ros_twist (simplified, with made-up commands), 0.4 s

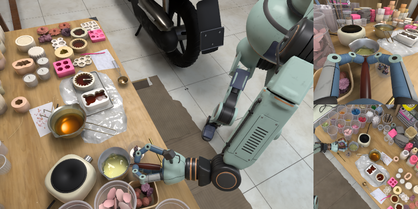R 577 -388 58, 17 -95 -27, -89 -4 -45, 9, tips 0 -13 131, 9 6 131, -12 7 132. Camera 785 -311 657, -58 -11 -80, -32 94 10

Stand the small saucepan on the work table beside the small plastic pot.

twist: {linear: {x: -0.002, y: 0.005, z: -0.009}, angular: {x: 0.24, y: 0.08, z: 0.01}}
gripper: {position: 0.000}
thumb: {thumb_x: 0.000, thumb_y: 0.000, thumb_z: 0.000}
index: {index_x: 0.001, index_y: -0.001, index_z: 0.003}
middle: {middle_x: 0.004, middle_y: -0.003, middle_z: -0.005}
